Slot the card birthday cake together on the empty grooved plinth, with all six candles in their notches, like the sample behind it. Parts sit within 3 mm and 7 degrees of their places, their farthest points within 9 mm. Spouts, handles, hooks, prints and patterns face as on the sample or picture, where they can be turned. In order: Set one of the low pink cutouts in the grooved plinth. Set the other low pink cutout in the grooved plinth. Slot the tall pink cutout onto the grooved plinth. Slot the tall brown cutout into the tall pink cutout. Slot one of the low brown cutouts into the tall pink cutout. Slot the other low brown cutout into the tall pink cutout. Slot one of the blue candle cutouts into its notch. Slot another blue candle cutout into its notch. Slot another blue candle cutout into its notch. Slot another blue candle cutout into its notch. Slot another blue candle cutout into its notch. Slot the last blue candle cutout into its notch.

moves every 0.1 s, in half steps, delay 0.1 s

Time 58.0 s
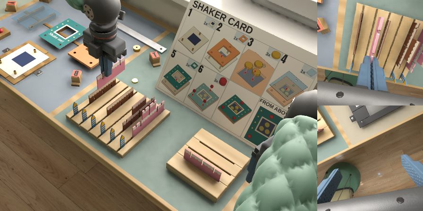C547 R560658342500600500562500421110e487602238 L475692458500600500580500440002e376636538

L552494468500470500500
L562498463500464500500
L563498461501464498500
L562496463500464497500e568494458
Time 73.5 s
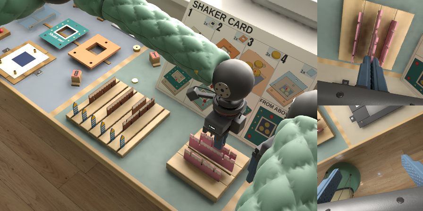C547 R561658342500600500562500421110e487601238 L548700405502600498563500578003e441631476

L497506500
L496506502
L493504502
L493502502
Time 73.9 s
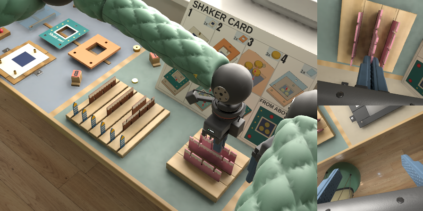C547 R561658342500600500562500421110e487601238 L548703405502600498563500578003e441633476

L496502502
L497504500503500503500
L498506499505500504500
L500510497503500505500
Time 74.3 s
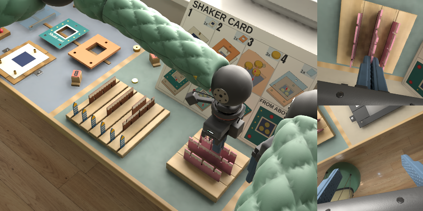C547 R560658342500600500562500421110e487601238 L548704405502600499563500578003e441633476

L501508498502500504500
hold
L497504500
hold
hold
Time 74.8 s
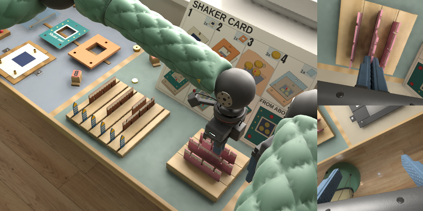C547 R560658342500600500562500421110e487601239 L548705405500600500563500578003e443634474

L497500500500500500513
L497498500
hold
L497494500
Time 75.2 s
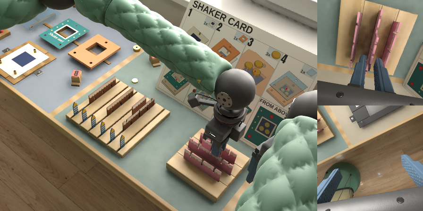C547 R561658342500600500562500421110e487601238 L548706405499600501563500577016e443634474

hold
hold
hold
hold
L497492500
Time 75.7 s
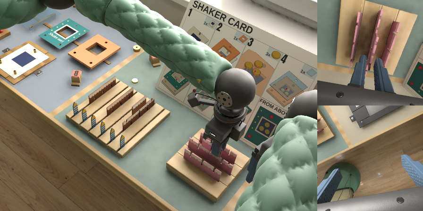C547 R560658342500600500562500421110e487601238 L548705405499600501563500577016e443634474

L497484500
L497470500e507492482
L493460502500502500500
L485466509500510500500
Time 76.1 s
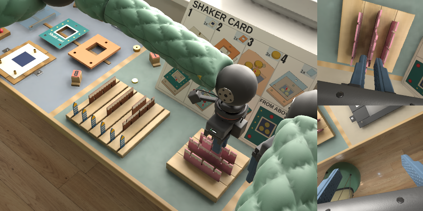C547 R561658342500600500562500421110e487601238 L548701405499600501563500577016e442631473

L475478515500518500500
L465488523500526500500
L459494528500534500500
L453496532500536500500
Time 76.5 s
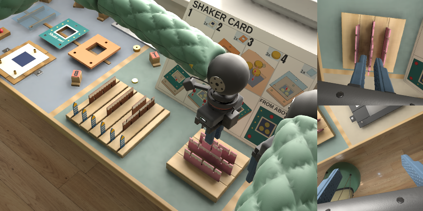C547 R561658342500600500562500421110e487601238 L543697409500600501575500566016e439628479

L452496530500536500500
L452496530500538500500
L452498530500538500500
L453498532500536500500
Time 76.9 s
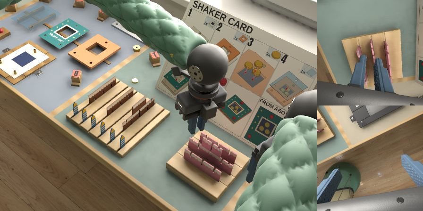C547 R560658342500600500562500421110e487601238 L533697415500600501591499542016e432628490

L453498532499536502500
L452498530499538502500
L452496530500538500500
L453496532500536500500
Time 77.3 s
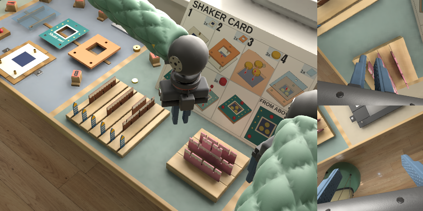C547 R561658342500600500562500421110e487602238 L523698422500600500599500514016e425629500

L453496532500536500500
L452498530500538500500e472508531
L452496530499536502500
L452496533499536502500
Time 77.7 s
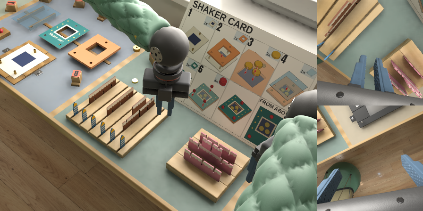C547 R560658342500600500562500421110e487602238 L513697429501600500599499486016e417630509

L453500532500538500500
L452504530500536500500
L453506529502536501500
L456510529502534501500
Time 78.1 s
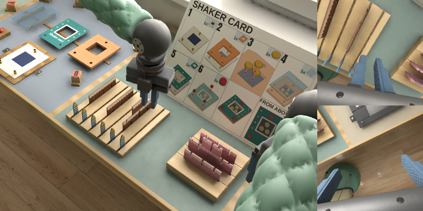C547 R560658342500600500562500421110e487602238 L504698435501600500593499462016e408632518

L460512527500532500500
L467512522500524500500
L476510514500516500500
L486504507500510500500
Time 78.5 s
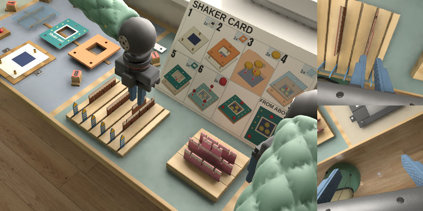C547 R560658342500600500562500421110e487602238 L495701442501600500580500441016e401635524

L493500505
L496498502500502500500
hold
hold
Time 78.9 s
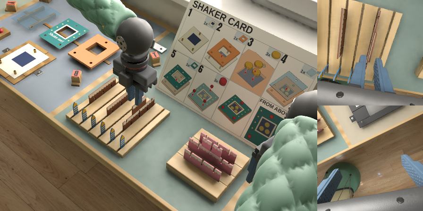C547 R561658342500600500562500421110e487602238 L494702442501600500578500438016e399636526

L497506500e509504495
L497516500
L497526500499500502500
L497530500
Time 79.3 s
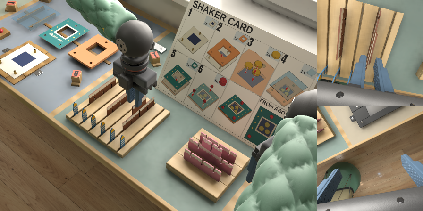C547 R560658342500600500562500421110e487602238 L494704442501600500578500438016e399636525

L497520500500500500500
L497508500
L497502500
hold
